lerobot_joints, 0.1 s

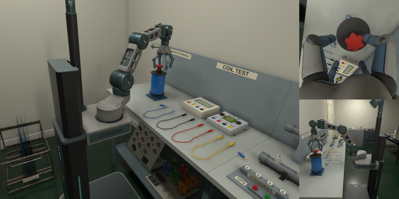R joints -39 23 24 62 0 94 31, 594 221 271, 0 0 -100, 97 -26 0, 105, tips 0 -62 158, 64 0 157, 0 62 157, -62 0 158. Torso joints 587. Base. Camera -338 -925 649, 54 74 -41, 82 -56 7
{"j1.pos": -38.7, "j2.pos": 22.6, "j3.pos": 23.5, "j4.pos": 62.1, "j5.pos": -0.1, "j6.pos": 94.3, "j7.pos": 31.0, "grip.pos": 65, "thumb_x.pos": 0.0, "thumb_y.pos": -62.0, "thumb_z.pos": 157.6, "index_x.pos": 63.5, "index_y.pos": 0.0, "index_z.pos": 157.4, "middle_x.pos": 0.0, "middle_y.pos": 61.7, "middle_z.pos": 157.3, "ring_x.pos": -61.8, "ring_y.pos": 0.0, "ring_z.pos": 157.5, "t1.pos": 586.6, "forward.pos": 0.0, "left.pos": 0.0, "turn_left.pos": 0.0}

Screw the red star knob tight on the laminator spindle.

{"j1.pos": -36.5, "j2.pos": 23.7, "j3.pos": 22.3, "j4.pos": 63.8, "j5.pos": 0.2, "j6.pos": 93.8, "j7.pos": 27.5, "grip.pos": 65, "thumb_x.pos": 0.0, "thumb_y.pos": -61.9, "thumb_z.pos": 157.6, "index_x.pos": 62.0, "index_y.pos": 0.0, "index_z.pos": 157.3, "middle_x.pos": 0.0, "middle_y.pos": 62.2, "middle_z.pos": 157.3, "ring_x.pos": -62.5, "ring_y.pos": 0.0, "ring_z.pos": 157.4, "t1.pos": 586.6, "forward.pos": 0.0, "left.pos": 0.0, "turn_left.pos": 0.0}
